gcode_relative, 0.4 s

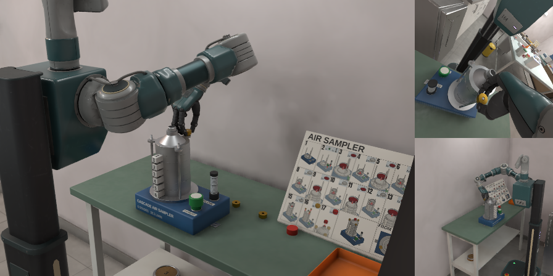R 484 -48 257, 0 0 -100, -96 28 0, 20, tips 14 29 124, 24 63 125, 6 65 125, -10 43 56, -22 42 51. Base. Camera -692 -896 772, 78 51 -35, 55 -84 -1

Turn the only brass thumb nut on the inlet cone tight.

G91 G1 X-0.6 Y0.7 Z-0.1 A-0.1 B0.2 C-43.9 S4.2
